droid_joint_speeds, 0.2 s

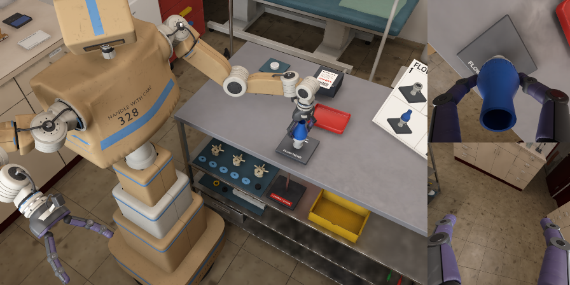R joints 57 126 -39 144 -38 -7 -163, 356 -463 1251, 87 -2 -50, 17 -92 34, 126, tips 0 -74 146, 0 74 147. L joints 44 12 20 56 -27 -102 -117, 494 424 899, 0 0 -100, 52 86 0, 52, tips 0 34 146, 0 -35 146. Torso joints 584. Base. Camera 837 -569 2042, -41 51 -76, 82 57 -6

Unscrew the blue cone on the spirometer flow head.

[0.00, 0.00, 0.00, 0.00, 0.00, 0.00, 0.00, 0.00, 0.000, 0.000, 0.000, 0.000, 0.000, 0.000, -0.09, -0.04, -0.23, 0.17, 0.92, -0.04, 1.40, 0.70, 0.000, 0.000, 0.000, 0.000, 0.000, 0.000, 0.000, 0.000, 0.000, 0.00]
